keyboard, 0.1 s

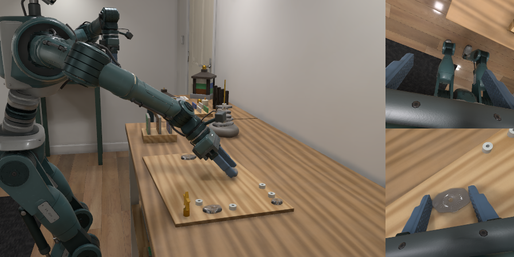R 115 359 951, 69 72 -9, -13 0 -99, 59. L -336 137 1519, 0 100 0, 40 0 -92, 110. Base. Camera 387, 0 25 97, 100 -2 0

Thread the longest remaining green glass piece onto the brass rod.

R> r13 w7 q1 x13
